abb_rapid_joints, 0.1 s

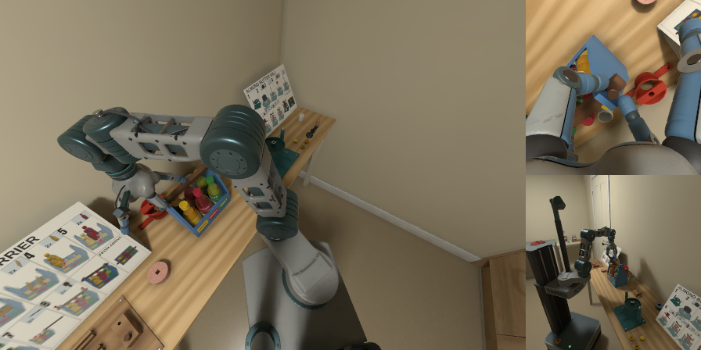R joints -24 -47 12 90 0 78 25, 333 425 242, 0 0 -100, 69 72 0, 24, tips 0 -21 157, 104 0 153, 0 22 157, -105 0 152. Torso joints 575. Base. Camera 13 149 733, 59 -11 -80, -19 -98 0
MoveAbsJ [-24.1,-47.2,11.8,90.5,-0.1,77.5,25.1], vmax, fine, tool0;
g_MoveTo 23.8;
Set_thumb [0.0,-21.1,157.5];
Set_index [103.7,0.0,152.5];
Set_middle [0.0,21.6,157.2];
Set_ring [-105.2,0.0,152.4];
Set_torso [574.5];
Set_base [0.0,0.0,0.0];

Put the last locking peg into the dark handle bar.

g_MoveTo 25.1;
Set_thumb [0.0,-22.5,157.5];
Set_index [120.7,0.0,140.5];
Set_middle [0.0,21.7,157.4];
Set_ring [-117.2,0.0,143.4];
